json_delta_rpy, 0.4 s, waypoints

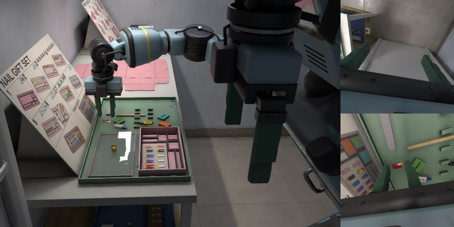R 650 -384 35, 0 0 -100, -100 5 0, 32. L 387 261 332, 0 0 -100, 0 100 0, 110. Base. Camera 494 582 536, -5 -88 -46, -100 5 2

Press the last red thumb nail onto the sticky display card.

{"right": {"position": {"x": 0.0, "y": 0.0, "z": -4.0}, "rotation": {"roll": -0.1, "pitch": -0.1, "yaw": 1.5}}, "left": {"position": {"x": -0.1, "y": 0.0, "z": 0.0}}, "base": {"forward": 0.1, "left": 0.0, "turn_left": 0.0}}
